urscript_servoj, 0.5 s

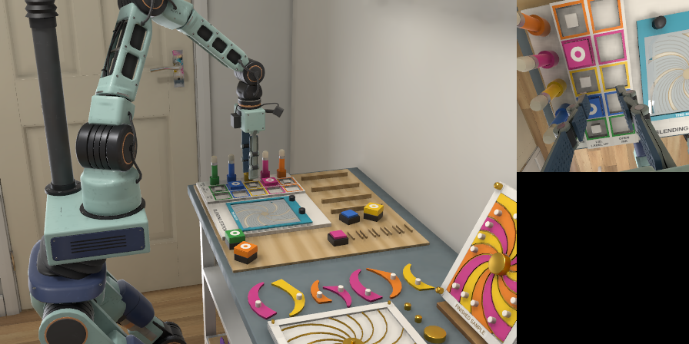R joints -62 31 -37 108 24 50 7, 424 248 92, 0 0 -100, 9 -100 0, 44. Torso joints 304. Base. Camera -2 -1375 747, 25 90 -37, 96 -27 0
servoj([-1.0765, 0.5351, -0.6541, 1.8787, 0.4224, 0.8665, 0.1234])
rq_move(174)
set_torso([0.304])
set_base([0.000, 0.000, 0.0000])

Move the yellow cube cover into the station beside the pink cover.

servoj([-0.6810, 0.6692, -0.5844, 1.5959, 0.4213, 1.0005, -0.3998])
rq_move(152)
set_torso([0.305])
